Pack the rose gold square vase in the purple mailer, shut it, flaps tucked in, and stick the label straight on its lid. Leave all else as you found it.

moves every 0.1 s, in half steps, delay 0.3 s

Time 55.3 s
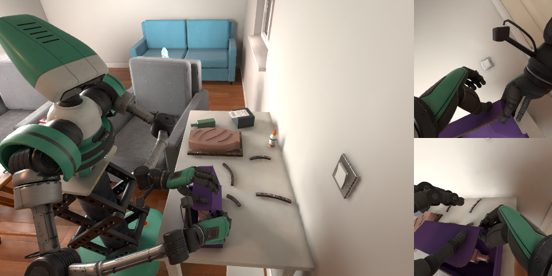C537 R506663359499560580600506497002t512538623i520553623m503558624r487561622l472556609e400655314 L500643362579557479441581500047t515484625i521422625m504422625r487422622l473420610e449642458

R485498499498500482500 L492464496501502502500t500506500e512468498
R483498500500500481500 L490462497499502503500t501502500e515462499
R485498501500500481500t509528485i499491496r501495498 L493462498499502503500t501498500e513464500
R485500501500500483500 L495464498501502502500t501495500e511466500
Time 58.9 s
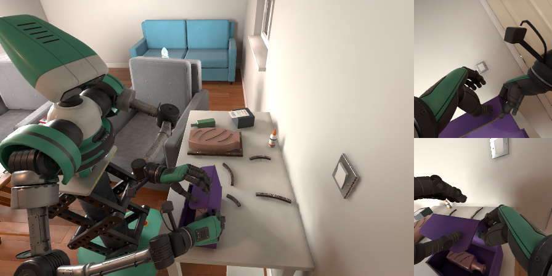C537 R502662359512559580599484497001t516540623i522555625m504556624r488557621l473554609e390659314 L493643363575557468442581509051t513488625i521422625m504422625r487422622l473420610e454635466

Lt501499500
hold
hold
hold
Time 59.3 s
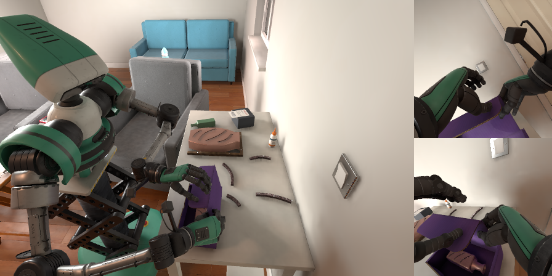C537 R502662359512559580599484497001t516540623i522555625m504556624r488557621l473554609e390659314 L493643363575557468442581509047t514484625i521422625m504422625r487422622l473420610e454635466

hold
R499504496 L500504494
R498510494t504523489i498489495m500492495 L498510488
R495510498501502497500t501508498i499496499m500497499r500499500
R493504505501506496500t500499500i500501500m500501500r500501500l500501500 L499502496
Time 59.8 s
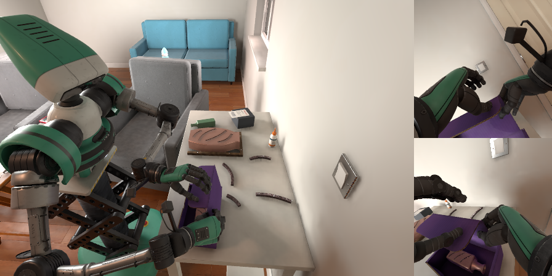C537 R502662359512559580599484497001t516540623i522555625m504556624r488557621l473554609e390659314 L493643363575557468442581509046t515483625i521422625m504422625r487422622l473420610e454635466

R493502509500506494500t501499500i501501500l500502500 Lt500502500
R495504510502506493500t501499499i501502500m500502500r500502500l500503500
R495504510502506493500t501499499i501503500m500502500r500503500l500503500
R493504511502506493500t501495500i500506500m500506500r500505500l500507500
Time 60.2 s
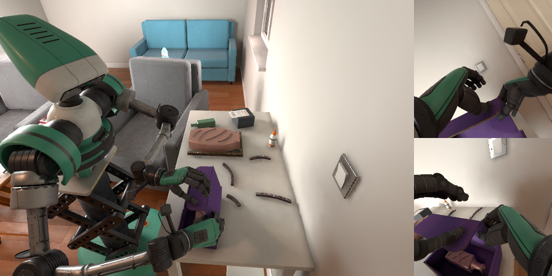C537 R501663358514558580598483496003t515538624i521556625m504556624r488557622l473554609e388661315 L493644361575557468442581509046t515483625i521422625m504422625r487422622l473420610e454636464

R493504509502506493500t501488500i500511500m500512500r500512500l499514500
R494504502t501481500i499515500m501516500r500518499l500514500
R495500487499498498500t500479499i499514500m500515500r500512500l499516500
R498500471499494498500t500483499m500508500r500507500l500511500
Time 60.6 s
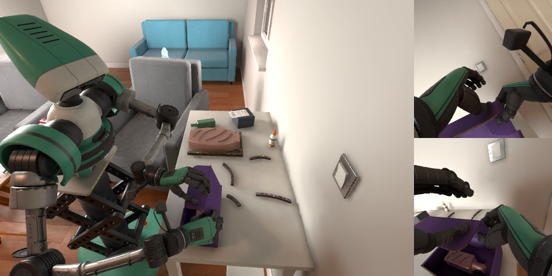C537 R500664360520557580597478491009t515535623i522558625m504559625r488560622l473557609e384663317 L493644361575557468442581509047t515484624i521422625m504422625r487422622l473420610e454636464

R498498458497492499500t500494500
R499498454t500503501m500500501
R497498450498496501500t500506501
R499502449501496502500t500499501i500507501m500505501r500506500l500506500
